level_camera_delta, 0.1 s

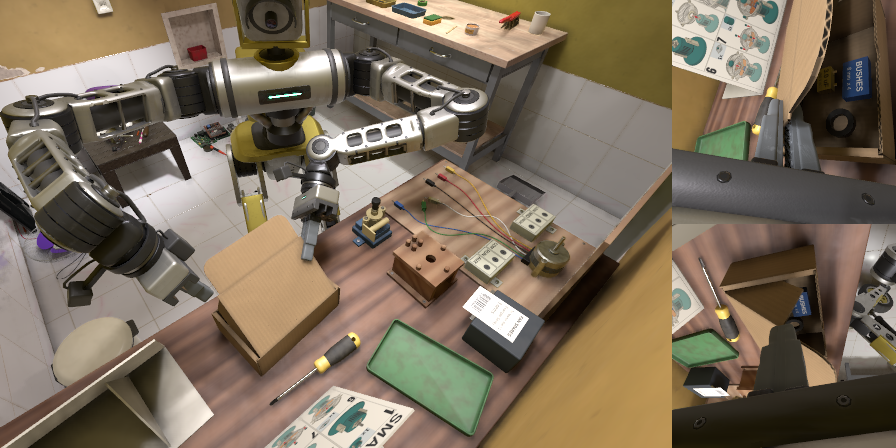R -196 470 292, 35 93 14, -70 15 70, 0. L -47 523 408, -14 46 -88, -46 75 47, 4. Base. Camera 647, 1 73 68, 100 -2 0

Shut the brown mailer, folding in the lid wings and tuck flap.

R531481526504498501500 L500501500500500501496 B500500500
